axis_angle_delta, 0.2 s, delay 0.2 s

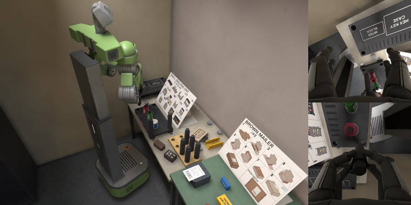R 292 42 945, 1 1 -100, -97 25 -1, 12, tips 18 -14 146, 18 14 146, -18 15 146, -18 -14 146. L 421 289 999, 0 0 -100, 76 -64 0, 126, tips 18 74 147, 18 -74 147, -18 -74 147, -18 74 147. Base. Camera -517 -1230 2022, 48 62 -62, 78 -63 -3

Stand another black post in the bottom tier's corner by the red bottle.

right position: -1.8 0.6 -3.6; rotation: 0.34 0.09 -0.94 0.9; gripper: 0.0; thumb: -0.1 0.7 -0.3; index: 0.2 -1.0 -0.4; middle: 0.2 -1.0 -0.3; ring: 0.2 1.1 -0.5
left position: 0.0 0.0 0.0
base: 0.0 0.0 0.0
